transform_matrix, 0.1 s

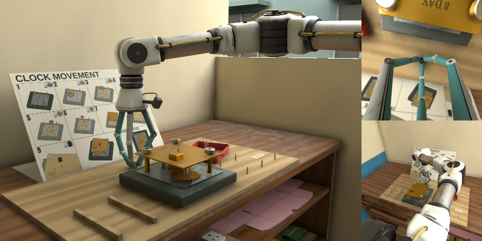R 711 3 28, 0 0 -100, 34 94 0, 11, tips 0 -13 199, 10 6 199, -10 5 199. Base. Camera 31 577 320, 65 -73 -20, -75 -67 0
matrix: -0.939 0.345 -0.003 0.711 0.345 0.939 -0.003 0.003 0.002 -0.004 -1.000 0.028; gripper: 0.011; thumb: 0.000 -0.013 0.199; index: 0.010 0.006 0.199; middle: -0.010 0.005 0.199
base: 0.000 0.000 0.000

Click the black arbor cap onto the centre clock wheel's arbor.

matrix: -0.940 0.341 -0.004 0.710 0.341 0.940 -0.002 0.004 0.003 -0.004 -1.000 0.035; gripper: 0.000; thumb: 0.000 -0.004 0.196; index: -0.003 -0.001 0.194; middle: 0.002 -0.002 0.194
